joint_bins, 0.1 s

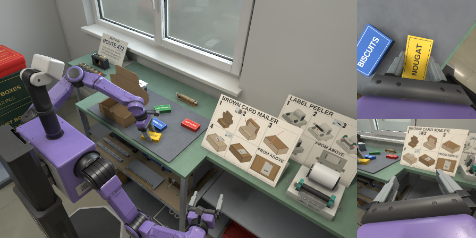R joints 5 27 -95 102 44 135 -116, 302 -611 929, 94 34 -7, 35 -90 26, 94. L joints 118 6 65 90 100 59 -7, 478 -116 829, 14 -31 -94, -91 -41 0, 54. Torso joints 583. Base. Camera -235 -885 1830, 59 48 -65, 64 -77 1

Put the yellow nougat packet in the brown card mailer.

128 128 128 128 128 128 128 255 133 130 130 129 129 133 128 119 128 128 128 128
